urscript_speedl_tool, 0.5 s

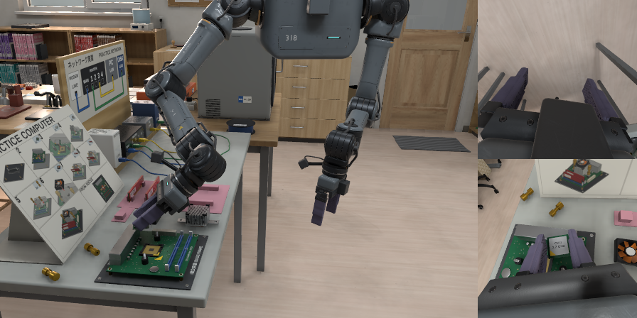R -228 500 870, -76 63 -15, -19 0 98, 37. L 248 581 1047, -12 99 -2, -55 -9 -83, 94. Base. Camera 1360, 0 37 93, 100 -1 0

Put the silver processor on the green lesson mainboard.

speedl(in_tool([-0.050, -0.080, -0.011, -0.42, 0.00, 0.33]), a=5) # right
rq_move(160) # right
speedl(in_tool([0.000, 0.000, 0.000, 0.00, 0.00, 0.00]), a=5) # left
rq_move(0) # left
set_base([0.000, 0.000, 0.000])
